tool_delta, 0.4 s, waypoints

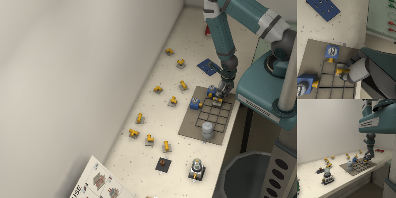R 205 1466 1190, -48 80 -36, 64 60 48, 6, tips 15 32 124, 16 60 125, 6 45 65. Base. Camera 2315, -7 77 64, 100 9 0

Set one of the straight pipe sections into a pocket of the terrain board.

R499506508500500500494t500505498i501495499m500500500 B500500500
